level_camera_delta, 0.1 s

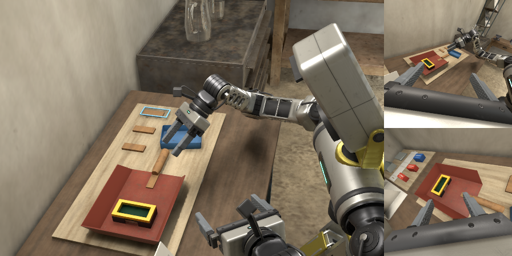R -106 780 910, -66 64 -39, -40 15 91, 70. L 33 645 548, -36 31 88, 93 3 37, 110. Base. Camera 960, -4 62 78, 100 6 0

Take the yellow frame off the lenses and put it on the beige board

R463505462504514490500 L500500500500500500500 B500500500
